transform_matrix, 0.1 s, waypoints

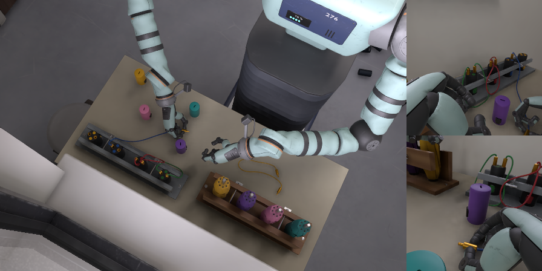R 417 -210 -2, -7 61 -79, 99 12 0, 0, tips 16 29 90, 16 46 91, 5 37 58. L 451 -106 110, -18 -68 -71, -97 26 0, 8, tips 15 -25 90, 15 -54 91, 5 -36 62. Base. Camera 754 12 1312, -26 -12 -96, -48 88 2
right matrix: -0.098 0.993 -0.072 0.417 0.786 0.122 0.606 -0.210 0.611 0.003 -0.792 -0.002; gripper: 0.000; thumb: 0.016 0.029 0.090; index: 0.016 0.046 0.091; middle: 0.005 0.037 0.058
left matrix: -0.183 -0.966 -0.183 0.451 -0.681 0.259 -0.685 -0.106 0.709 0.000 -0.705 0.110; gripper: 0.008; thumb: 0.015 -0.025 0.090; index: 0.015 -0.054 0.091; middle: 0.005 -0.036 0.062
base: 0.000 0.000 0.000

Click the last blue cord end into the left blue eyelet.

right matrix: -0.098 0.993 -0.071 0.417 0.783 0.121 0.611 -0.210 0.615 0.004 -0.789 -0.001; thumb: 0.015 0.034 0.088; index: 0.017 0.041 0.089; middle: 0.005 0.037 0.055
left matrix: -0.183 -0.966 -0.183 0.451 -0.682 0.259 -0.684 -0.106 0.709 0.000 -0.706 0.110; gripper: 0.009; thumb: 0.014 -0.024 0.091; index: 0.014 -0.055 0.092; middle: 0.005 -0.037 0.062
base: 0.000 0.001 0.000
